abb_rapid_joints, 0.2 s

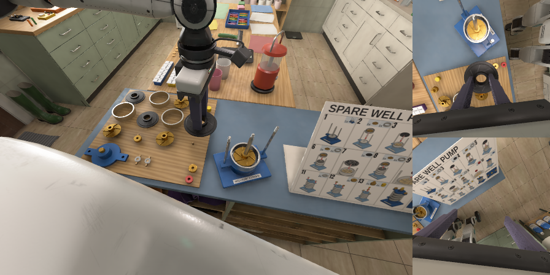R joints 148 70 -115 100 -65 115 -119, 360 -399 1202, 0 0 -100, -48 -88 0, 128. L joints 114 41 -107 112 106 -83 -15, 408 161 1025, 0 0 -100, -99 -12 0, 40. Torso joints 399. Base. Head 23 54. Camera 137 28 1358, 54 23 -81, 39 -92 0
T_ROB_R: MoveAbsJ [147.8,69.6,-115.3,100.4,-65.3,115.4,-119.5], vmax, fine, tool0;
T_ROB_R: g_MoveTo 128.0;
T_ROB_L: MoveAbsJ [113.7,40.8,-106.9,112.3,106.2,-82.8,-15.3], vmax, fine, tool0;
T_ROB_L: g_MoveTo 40.1;
Set_torso [398.9];
Set_base [0.0,0.0,0.0];
Set_head [22.8,54.4];

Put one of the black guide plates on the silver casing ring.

T_ROB_R: MoveAbsJ [147.8,69.8,-115.4,100.5,-65.3,115.4,-119.5], vmax, fine, tool0;
T_ROB_L: MoveAbsJ [114.9,32.2,-104.9,104.0,109.9,-84.1,-15.1], vmax, fine, tool0;
T_ROB_L: g_MoveTo 32.0;
Set_head [22.7,54.3];
